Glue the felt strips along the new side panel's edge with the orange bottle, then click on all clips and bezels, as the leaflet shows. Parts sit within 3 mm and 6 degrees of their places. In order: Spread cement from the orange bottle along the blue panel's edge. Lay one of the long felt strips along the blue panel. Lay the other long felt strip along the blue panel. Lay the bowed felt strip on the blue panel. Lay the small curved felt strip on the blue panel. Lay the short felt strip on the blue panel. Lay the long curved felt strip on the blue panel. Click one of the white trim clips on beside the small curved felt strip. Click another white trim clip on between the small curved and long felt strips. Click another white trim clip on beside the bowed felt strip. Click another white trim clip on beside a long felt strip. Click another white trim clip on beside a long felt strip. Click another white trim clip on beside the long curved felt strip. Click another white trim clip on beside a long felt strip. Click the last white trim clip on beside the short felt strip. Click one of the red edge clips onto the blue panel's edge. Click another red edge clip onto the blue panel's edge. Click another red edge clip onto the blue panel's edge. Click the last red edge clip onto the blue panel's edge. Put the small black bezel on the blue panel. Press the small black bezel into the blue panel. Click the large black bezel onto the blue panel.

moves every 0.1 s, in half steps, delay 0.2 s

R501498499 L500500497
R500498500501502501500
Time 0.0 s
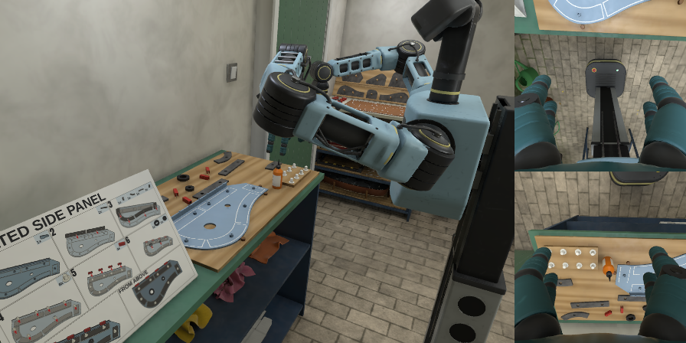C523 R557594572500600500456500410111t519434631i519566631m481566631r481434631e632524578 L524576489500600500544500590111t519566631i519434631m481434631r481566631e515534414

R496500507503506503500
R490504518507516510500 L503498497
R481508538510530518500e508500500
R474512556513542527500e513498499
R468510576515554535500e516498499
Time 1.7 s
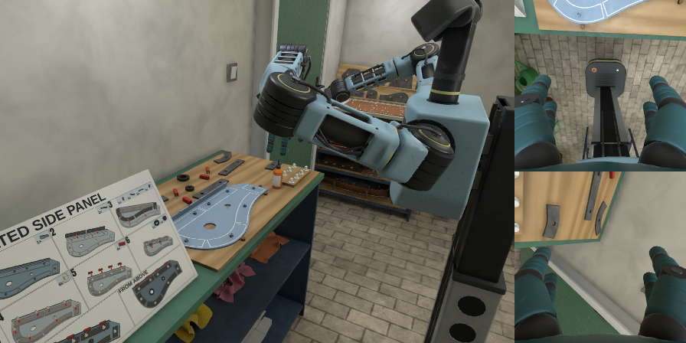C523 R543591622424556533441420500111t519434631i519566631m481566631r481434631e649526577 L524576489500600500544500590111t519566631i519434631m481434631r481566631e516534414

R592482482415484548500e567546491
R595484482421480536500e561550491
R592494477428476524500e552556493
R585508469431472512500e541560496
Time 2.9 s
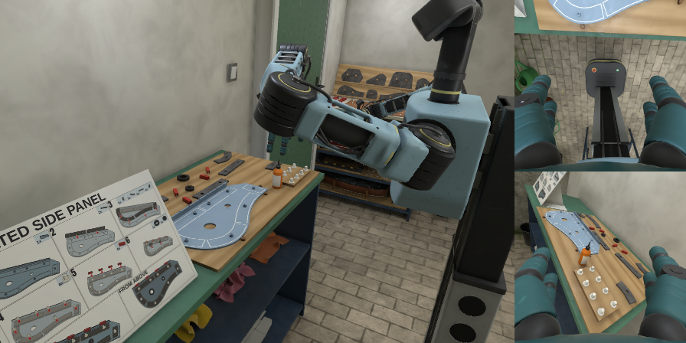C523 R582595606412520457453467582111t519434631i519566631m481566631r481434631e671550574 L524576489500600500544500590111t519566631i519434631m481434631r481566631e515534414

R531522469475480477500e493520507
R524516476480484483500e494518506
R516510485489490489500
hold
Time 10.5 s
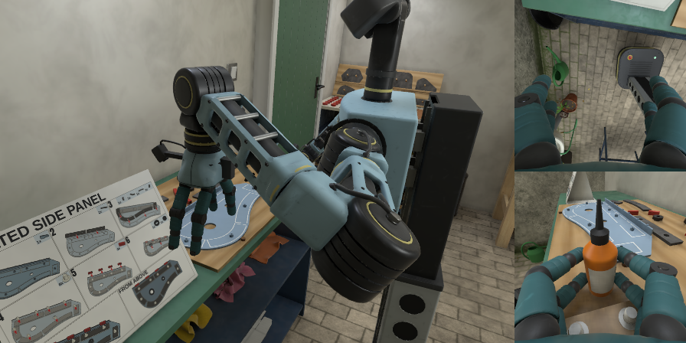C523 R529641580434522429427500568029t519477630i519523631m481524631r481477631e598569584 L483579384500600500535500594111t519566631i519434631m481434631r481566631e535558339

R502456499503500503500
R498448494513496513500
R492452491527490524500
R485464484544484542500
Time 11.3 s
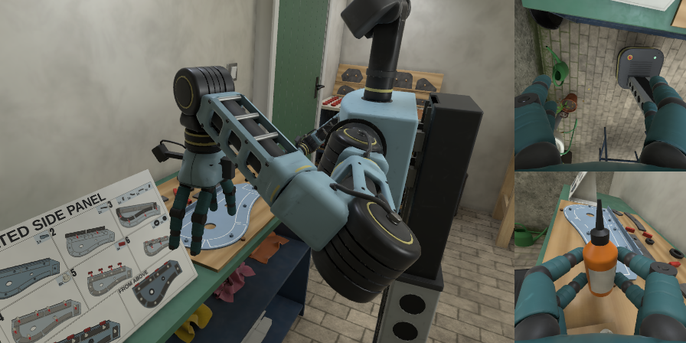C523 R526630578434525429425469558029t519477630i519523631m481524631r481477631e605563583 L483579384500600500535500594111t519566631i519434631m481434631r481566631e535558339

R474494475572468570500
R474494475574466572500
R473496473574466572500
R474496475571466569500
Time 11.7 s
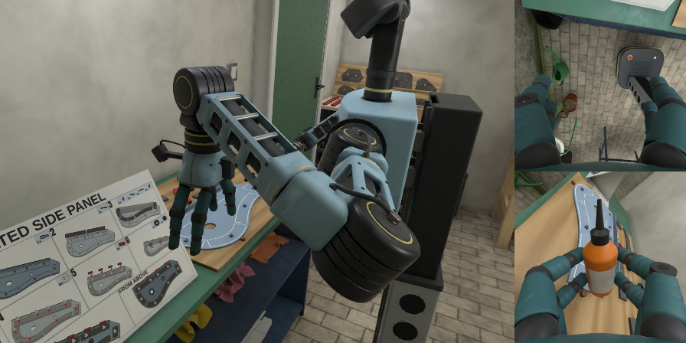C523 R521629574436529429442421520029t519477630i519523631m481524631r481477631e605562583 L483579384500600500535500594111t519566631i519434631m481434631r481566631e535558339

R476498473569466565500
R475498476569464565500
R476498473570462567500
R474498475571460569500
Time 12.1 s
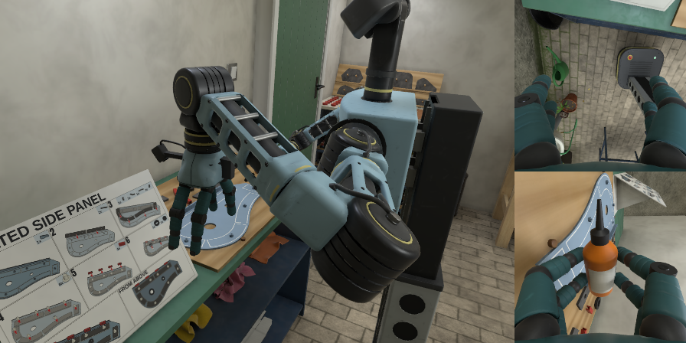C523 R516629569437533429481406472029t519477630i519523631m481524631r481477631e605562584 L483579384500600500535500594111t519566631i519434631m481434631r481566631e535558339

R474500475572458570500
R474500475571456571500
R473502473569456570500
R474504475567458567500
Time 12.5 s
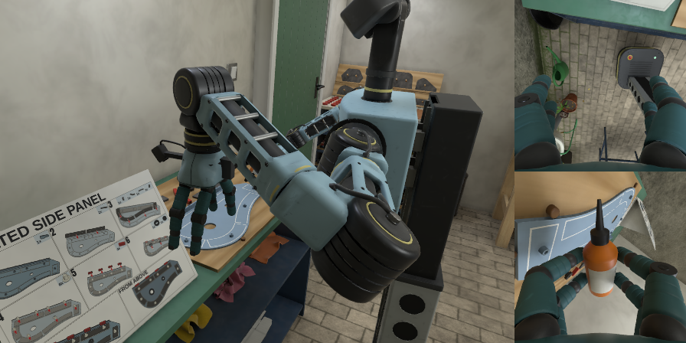C523 R511629565440538430528428437029t519477630i519523631m481524631r481477631e603563584 L483579384500600500535500594111t519566631i519434631m481434631r481566631e535558339

R477506478563460562500
R482506481550466549500e485500504
R489506486535476536500
R494504492519486520500
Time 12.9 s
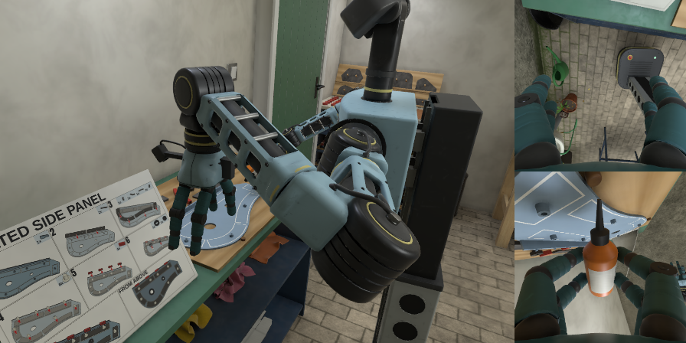C523 R507630561442542431567477429029t519477630i519523631m481524631r481477631e601564584 L483579384500600500535500594111t519566631i519434631m481434631r481566631e535558339

hold
hold
hold
hold
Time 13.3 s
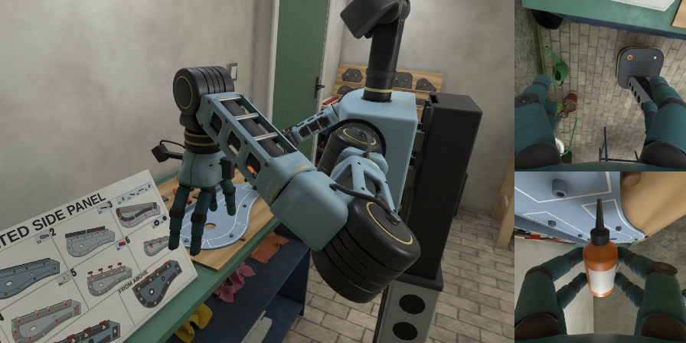C523 R505631559442544431577500436029t519477630i519523631m481524631r481477631e599564585 L483579384500600500535500594111t519566631i519434631m481434631r481566631e535558339

hold
hold
R501498502
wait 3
R500508497
R497518497
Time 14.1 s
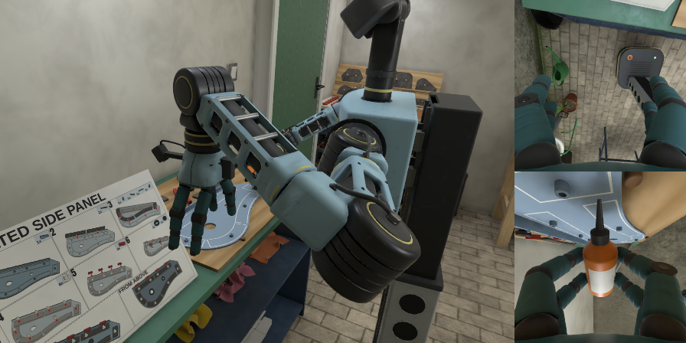C523 R505631559442544431577500436029t519477630i519523631m481524631r481477631e599564585 L483579384500600500535500594111t519566631i519434631m481434631r481566631e535558339

R496522495
R497518497
R499512498
R502508499
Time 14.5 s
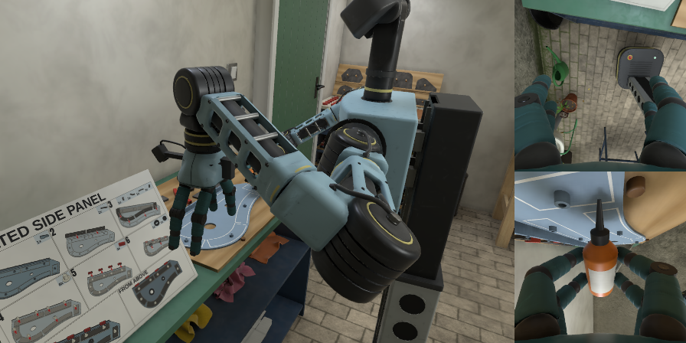C523 R504634559442544431577500436029t519477630i519523631m481524631r481477631e597565585 L483579384500600500535500594111t519566631i519434631m481434631r481566631e535558339

hold
hold
hold
hold
R486498501
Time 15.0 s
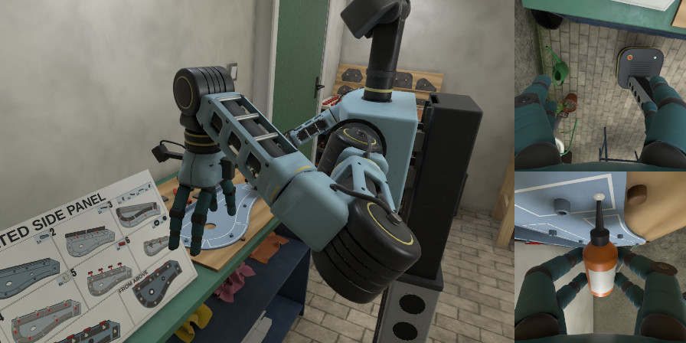C523 R504636558442544431577500436029t519477630i519523631m481524631r481477631e596566585 L483579384500600500535500594111t519566631i519434631m481434631r481566631e535558339

R468496502t500522491m500463481
R458496506
R456496510
R461496516
R465498523
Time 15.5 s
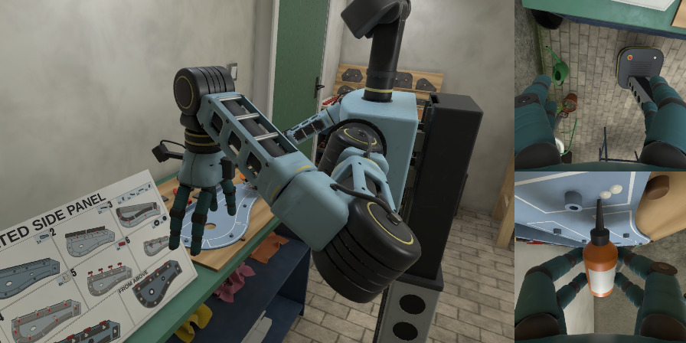C523 R499635559443544431577500436029t519477630i519523631m481524631r481477631e593567585 L483579384500600500535500594111t519566631i519434631m481434631r481566631e535558339

R470498530
R472498533
R479492528
R482488519
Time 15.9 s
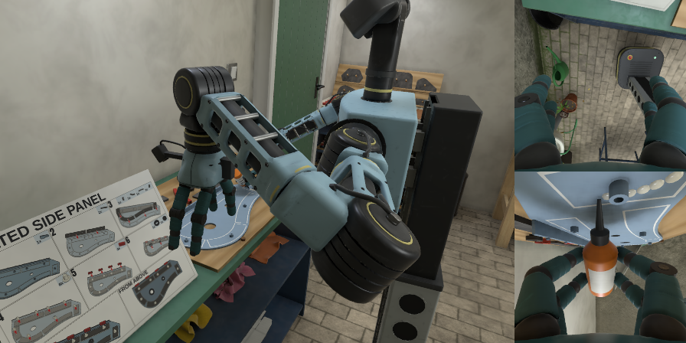C523 R493635563443544431577500436029t519477630i519523631m481524631r481477631e586570585 L483579384500600500535500594111t519566631i519434631m481434631r481566631e535558339

R478488502
R469492487501496502500
R461496477500494500500e452504495
R456500474500492500500
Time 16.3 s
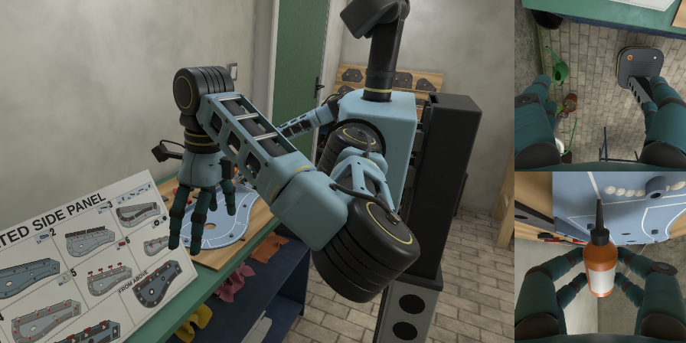C523 R489634566443544431577500436029t519477630i519523631m481524631r481477631e583570585 L483579384500600500535500594111t519566631i519434631m481434631r481566631e535558339

R456500474500494500500
R459500474501494502500
R468502480
R478508482
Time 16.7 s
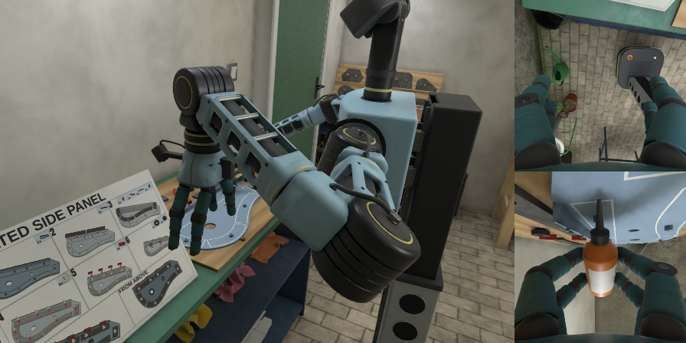C523 R481634562446544428580500439029t519477630i519523631m481524631r481477631e575571583 L483579384500600500535500594111t519566631i519434631m481434631r481566631e535558339

R478508482500500500500
R472504479
R470500473
R474498467
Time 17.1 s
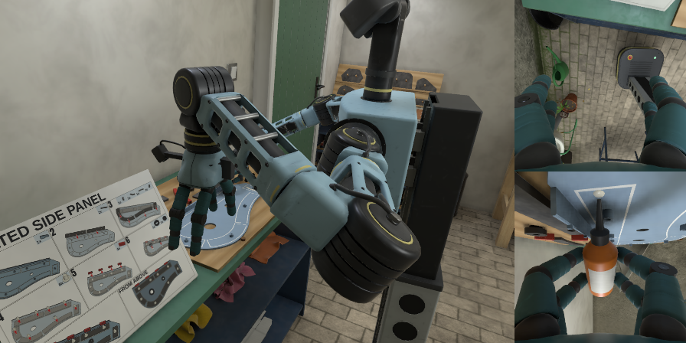C523 R476635559447544427581500441029t519477630i519523631m481524631r481477631e569573582 L483579384500600500535500594111t519566631i519434631m481434631r481566631e535558339

R481498464
R489498460
R494498458
R498498456
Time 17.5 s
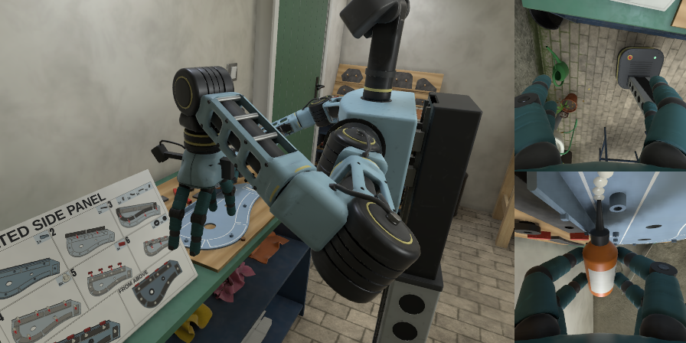C523 R471635554447544427581500441029t519477630i519523631m481524631r481477631e566574580 L483579384500600500535500594111t519566631i519434631m481434631r481566631e535558339

R496498457
R492498458
R487498462
R483498463
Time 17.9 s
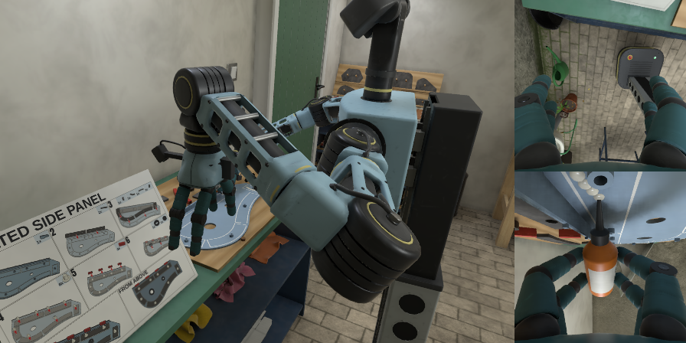C523 R469635546447544428581500441029t519477630i519523631m481524631r481477631e566574580 L483579384500600500535500594111t519566631i519434631m481434631r481566631e535558339

R481498464
R483498463
R482498465
R479498465
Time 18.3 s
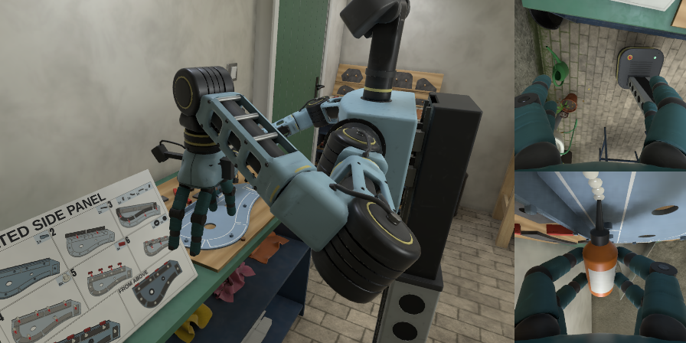C523 R466635539447544427581500441029t519477630i519523631m481524631r481477631e563575579 L483579384500600500535500594111t519566631i519434631m481434631r481566631e535558339

R475498469
R470498470
R469498471
R472498469
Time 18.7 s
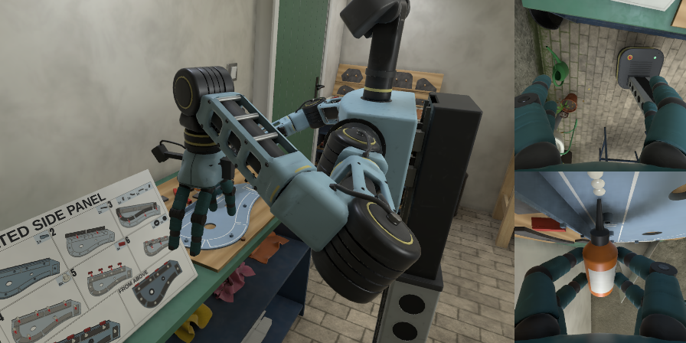C523 R462635533447544427581500441029t519477630i519523631m481524631r481477631e559575577 L483579384500600500535500594111t519566631i519434631m481434631r481566631e535558339

R478498466
R485498463
R493498459
R497498458
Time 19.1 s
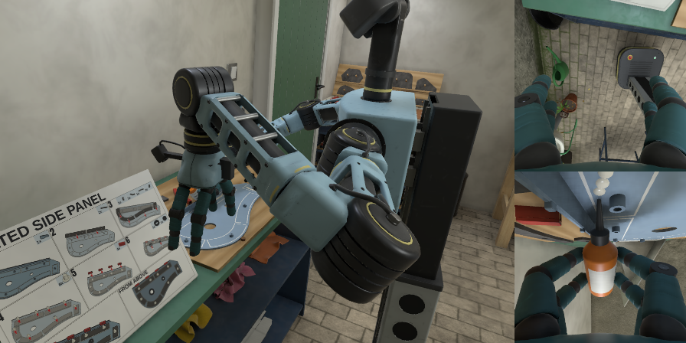C523 R457635528447544427581500441029t519477630i519523631m481524631r481477631e554576574 L483579384500600500535500594111t519566631i519434631m481434631r481566631e535558339

R497492458
R497488464e486486496
R497488477e486488496
hold
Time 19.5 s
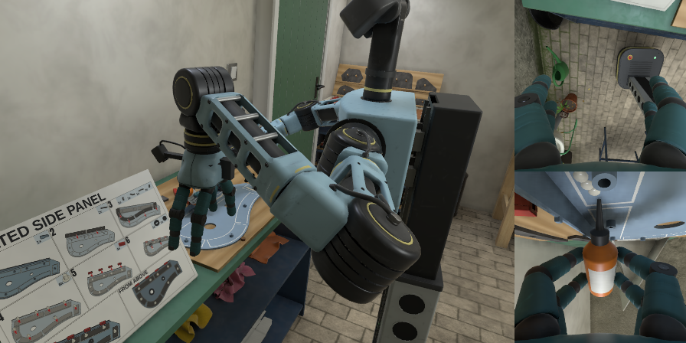C523 R455635520447544427581500441029t519477630i519523631m481524631r481477631e552577573 L483579384500600500535500594111t519566631i519434631m481434631r481566631e535558339

hold
Rt500521492m500463480
hold
hold
hold
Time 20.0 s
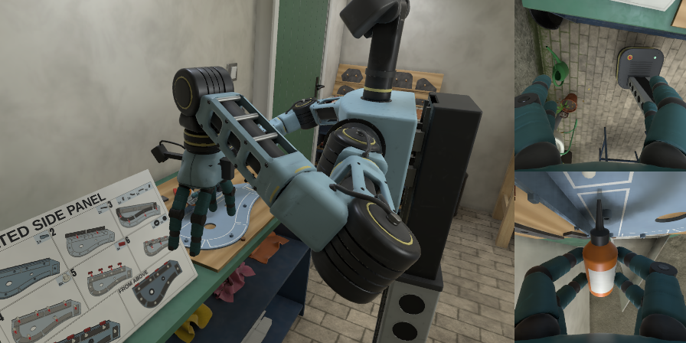C523 R455634517447544427581500441029t519477630i519523631m481523631r481477631e551575572 L483579384500600500535500594111t519566631i519434631m481434631r481566631e535558339

R495504491
R486510483
R477508475
R470504473
R470500470
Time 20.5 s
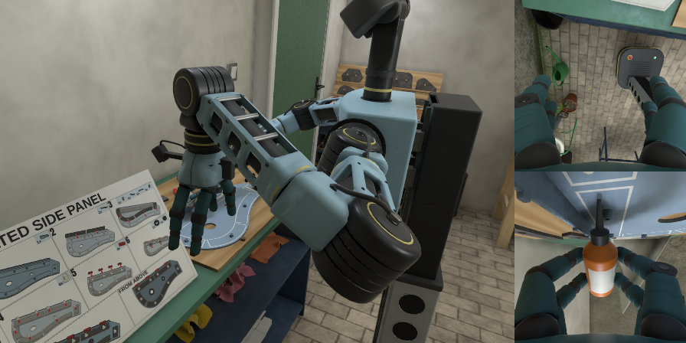C523 R453635516447544427581500441029t519477630i519523631m481523631r481477631e549576571 L483579384500600500535500594111t519566631i519434631m481434631r481566631e535558339

R475498469
R482498465
R488498463
R494498458500500500500
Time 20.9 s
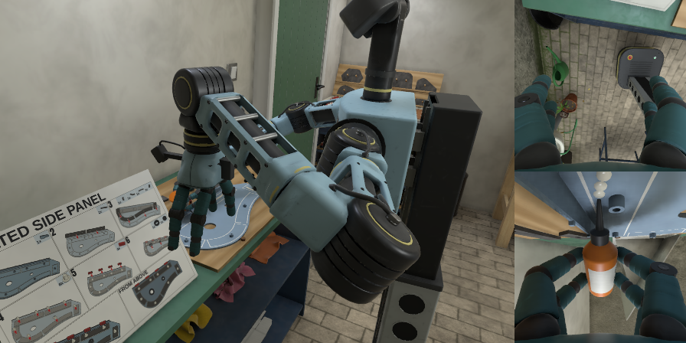C523 R447635510447544427581500441029t519477630i519523631m481523631r481477631e544577567 L483579384500600500535500594111t519566631i519434631m481434631r481566631e535558339

R498498456
R496498457
R493498459
R488498463
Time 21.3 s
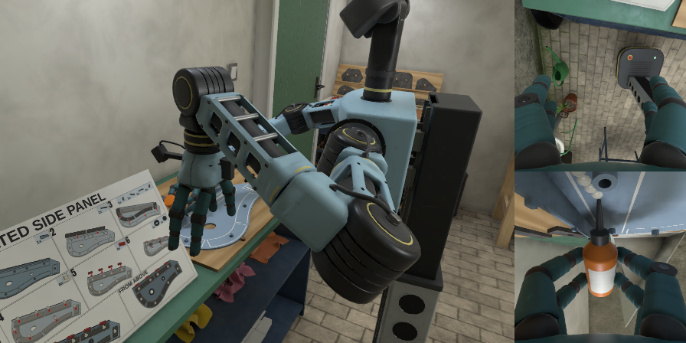C523 R446635503447544427581500441029t519477630i519523631m481523631r481477631e541577564 L483579384500600500535500594111t519566631i519434631m481434631r481566631e535558339

R484498464
R482498465
R482498465
R482498465
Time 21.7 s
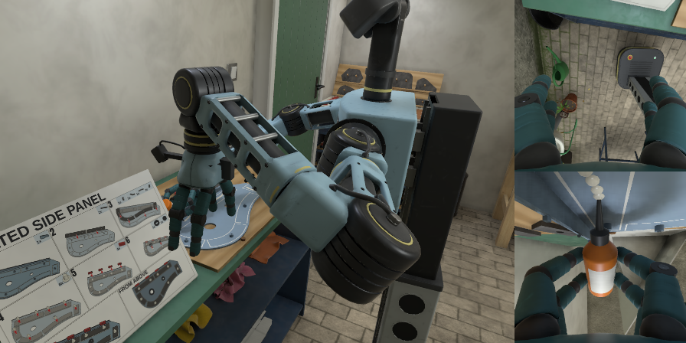C523 R443635496447544427581500441029t519477630i519523631m481523631r481477631e538578560 L483579384500600500535500594111t519566631i519434631m481434631r481566631e535558339

R481498467
R475498469
R470498470
R470498470
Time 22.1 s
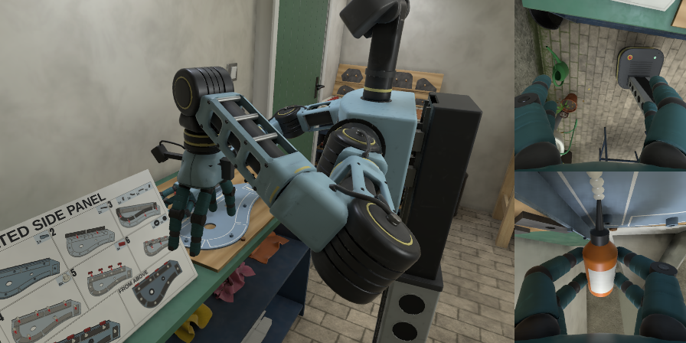C523 R439635489447544427581500441029t519477630i519523631m481523631r481477631e534579555 L483579384500600500535500594111t519566631i519434631m481434631r481566631e535558339

R473498470
R479498468
R485498466
R491498461
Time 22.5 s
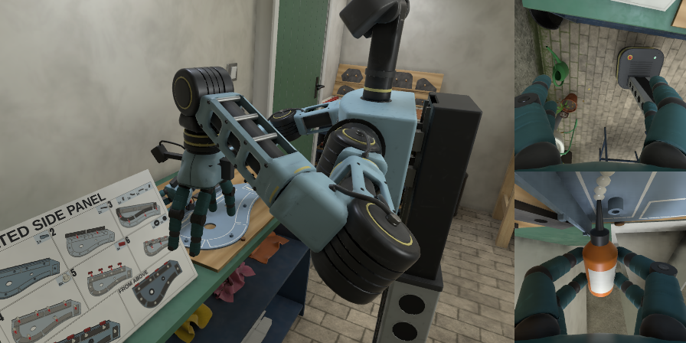C523 R434635484447544427581500441029t519477630i519523631m481523631r481477631e530580547 L483579384500600500535500594111t519566631i519434631m481434631r481566631e535558339

R497496458
R501492466
R504486473500502500500
R511488488500510500500
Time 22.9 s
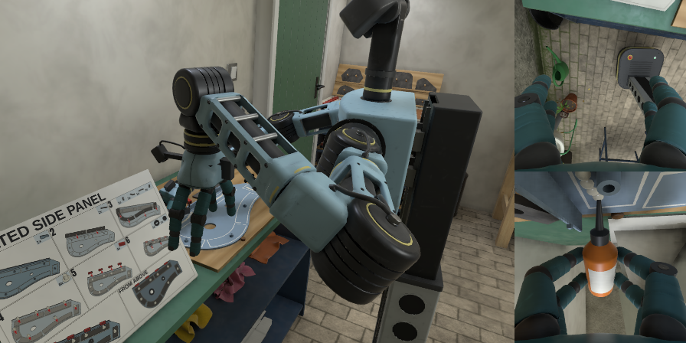C523 R432635477447544427581500441029t519477630i519523631m481523631r481477631e527580541 L483579384500600500535500594111t519566631i519434631m481434631r481566631e535558339

R520492496500518500500
R525496503500524500500r500536480
R527496501500526500500
R527498501500526500500
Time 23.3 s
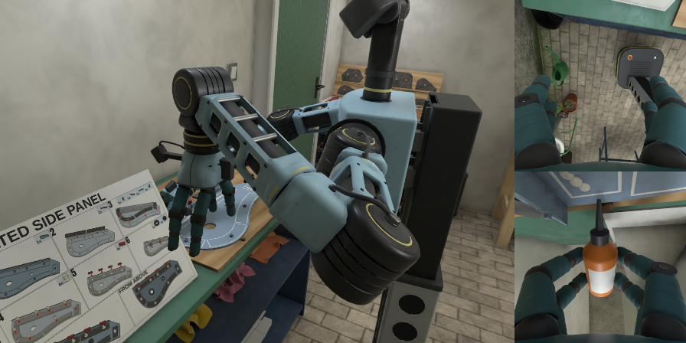C523 R433634475442544431577500436029t519477630i519523631m481523631r481477631e528578543 L483579384500600500535500594111t519566631i519434631m481434631r481566631e535558339

R527498501498524501500
R524504498498516501500
R522510492
R523508487500502500500
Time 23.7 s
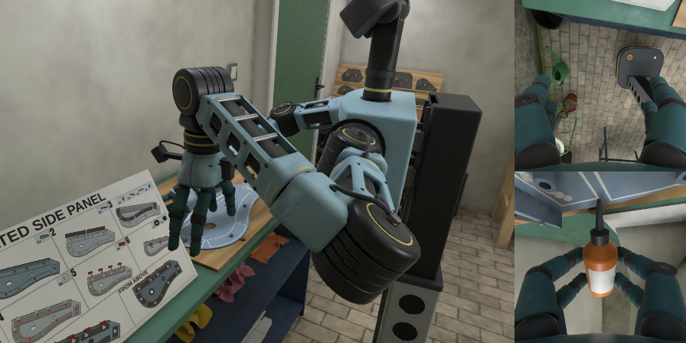C523 R437634475432544441566500425029t519477630i519523631m481523631r481477631e529575549 L483579384500600500535500594111t519566631i519434631m481434631r481566631e535558339

R526504479
R530500473
R532498469
R534498472
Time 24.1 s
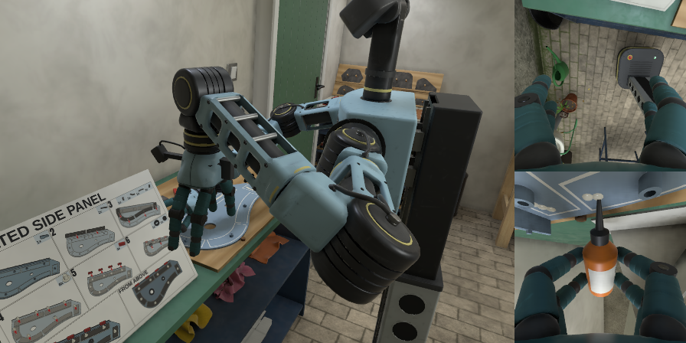C523 R441635472431544442564500423029t519477630i519523631m481523631r481477631e530576550 L483579384500600500535500594111t519566631i519434631m481434631r481566631e535558339

R539498479
R543498486
R545498495
R544498503
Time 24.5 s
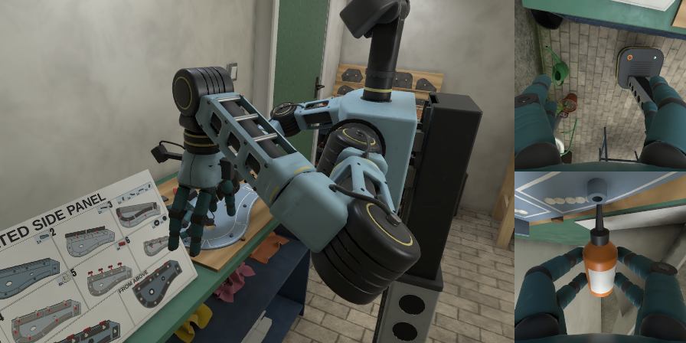C523 R447635468431544442564500423029t519477630i519523631m481523631r481477631e530576550 L483579384500600500535500594111t519566631i519434631m481434631r481566631e535558339

R544498510
R543498509
R542498507
R544494503
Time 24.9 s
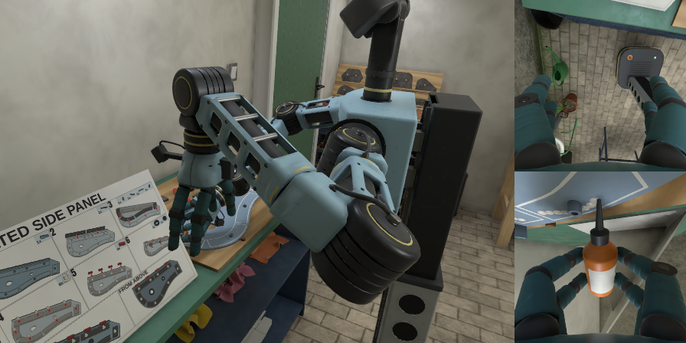C523 R455635468431544443564500423029t519477630i519523631m481523631r481477631e532575554 L483579384500600500535500594111t519566631i519434631m481434631r481566631e535558339

R542488502
R531488503
R517492502
hold
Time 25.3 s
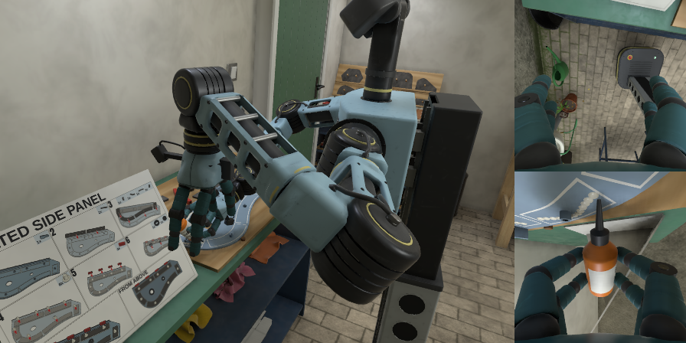C523 R462634469431544442564500423029t519477630i519523631m481523631r481477631e535575558 L483579384500600500535500594111t519566631i519434631m481434631r481566631e535558339

hold
hold
R517504502
R532508505
R542508510
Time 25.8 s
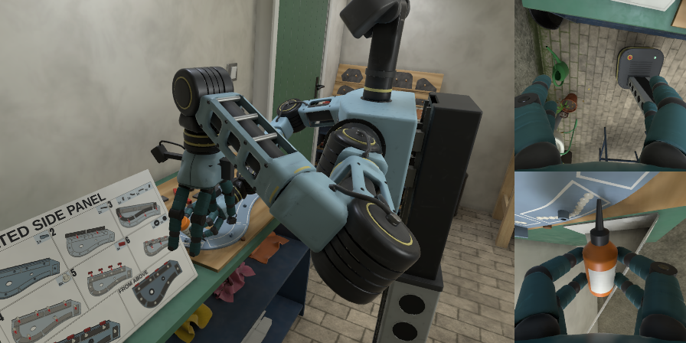C523 R463634469431544442564500423029t519477630i519523631m481523631r481477631e536574559 L483579384500600500535500594111t519566631i519434631m481434631r481566631e535558339

R544504513
R542502517
R540500521
R534500526
